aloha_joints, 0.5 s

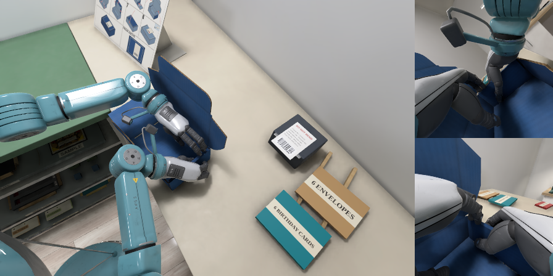R joints 44 1 -58 78 -26 -101 138, 576 -91 23, 63 4 -78, 17 -98 9, 5, tips 17 35 124, 21 57 125, 5 53 123. L joints 62 2 -40 37 100 -65 -90, 588 -42 59, 7 -50 -86, 1 86 -50, 72, tips 16 -3 125, 21 -89 126, 4 -91 126. Torso joints 285. Base. Camera 371 -274 644, 40 31 -86, 64 -76 2
[1.090, 0.033, -0.696, 0.652, 1.744, -1.139, -1.565, 0.75, 0.016, -0.003, 0.125, 0.021, -0.089, 0.126, 0.004, -0.091, 0.126, 0.762, 0.023, -1.012, 1.369, -0.447, -1.771, 2.416, 0.05, 0.017, 0.035, 0.124, 0.021, 0.057, 0.125, 0.005, 0.053, 0.123, 0.285, 0.000, 0.000, 0.000]

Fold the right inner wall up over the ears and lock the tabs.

[1.088, 0.034, -0.693, 0.659, 1.740, -1.139, -1.558, 0.72, 0.016, -0.003, 0.125, 0.021, -0.085, 0.126, 0.004, -0.090, 0.125, 0.762, 0.024, -1.012, 1.372, -0.447, -1.774, 2.414, 0.00, 0.018, 0.048, 0.120, 0.020, 0.047, 0.121, 0.005, 0.050, 0.121, 0.285, 0.000, 0.000, 0.000]
